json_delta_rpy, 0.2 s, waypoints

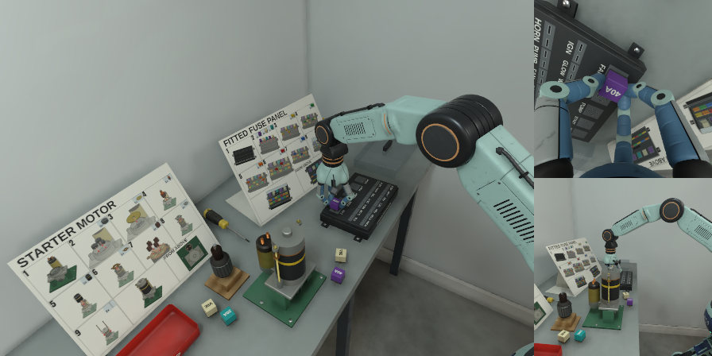R 548 -248 70, 0 -1 -100, 100 -4 0, 15, tips 0 -32 145, 4 5 145, -5 5 144. Base. Camera 224 477 774, 49 -63 -60, -83 -55 -10

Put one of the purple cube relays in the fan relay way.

{"arm": {"position": {"x": 0.0, "y": 0.0, "z": -9.0}, "grip": 0.24, "thumb": {"thumb_x": 0.0, "thumb_y": 36.1, "thumb_z": -18.5}, "index": {"index_x": -35.7, "index_y": -23.6, "index_z": -40.0}, "middle": {"middle_x": 34.9, "middle_y": -22.3, "middle_z": -39.4}}}
